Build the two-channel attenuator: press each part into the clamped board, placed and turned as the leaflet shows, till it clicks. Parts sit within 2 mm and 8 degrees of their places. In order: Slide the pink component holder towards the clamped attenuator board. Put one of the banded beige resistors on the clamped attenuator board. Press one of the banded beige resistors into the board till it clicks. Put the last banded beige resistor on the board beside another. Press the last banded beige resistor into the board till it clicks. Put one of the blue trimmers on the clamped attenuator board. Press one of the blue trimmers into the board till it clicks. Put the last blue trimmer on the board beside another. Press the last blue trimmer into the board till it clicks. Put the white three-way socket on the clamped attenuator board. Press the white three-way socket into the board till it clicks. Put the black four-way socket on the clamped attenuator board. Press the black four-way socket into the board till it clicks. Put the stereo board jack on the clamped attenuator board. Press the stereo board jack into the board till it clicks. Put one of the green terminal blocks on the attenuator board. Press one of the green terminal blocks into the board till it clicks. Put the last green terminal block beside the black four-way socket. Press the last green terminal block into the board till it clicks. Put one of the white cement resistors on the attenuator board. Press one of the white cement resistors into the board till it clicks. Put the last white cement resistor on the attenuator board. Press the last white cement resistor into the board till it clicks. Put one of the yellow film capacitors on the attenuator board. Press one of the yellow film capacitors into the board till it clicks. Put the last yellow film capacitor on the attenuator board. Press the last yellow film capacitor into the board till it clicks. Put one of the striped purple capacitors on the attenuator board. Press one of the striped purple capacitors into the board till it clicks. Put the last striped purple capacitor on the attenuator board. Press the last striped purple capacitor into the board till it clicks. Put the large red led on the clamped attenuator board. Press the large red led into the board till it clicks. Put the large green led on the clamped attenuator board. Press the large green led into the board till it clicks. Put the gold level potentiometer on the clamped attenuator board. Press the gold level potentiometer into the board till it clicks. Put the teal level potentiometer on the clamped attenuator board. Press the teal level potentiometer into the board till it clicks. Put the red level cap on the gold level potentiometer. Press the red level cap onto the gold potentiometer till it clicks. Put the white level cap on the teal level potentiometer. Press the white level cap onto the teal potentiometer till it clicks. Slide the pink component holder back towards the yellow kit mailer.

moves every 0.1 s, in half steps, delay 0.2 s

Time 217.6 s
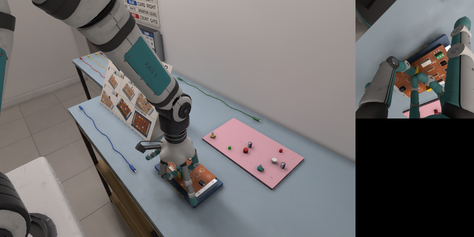C538 R488638360498600499577502563007t500489632i608465634m507510633r493509633l393465635e449491318

R499496497501500498500
R497494498
R497494498501500498500
R499496497501500498500
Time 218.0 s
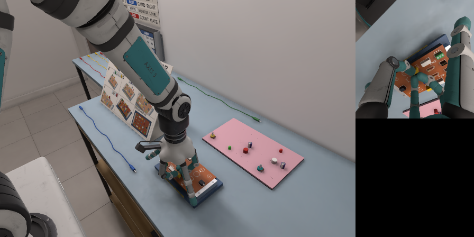C538 R487637360498600499577502563007t500489633i608465634m507510633r493509633l393465635e448491318

hold
hold
R499500497499500502500
R499500497500500504500
R501502498
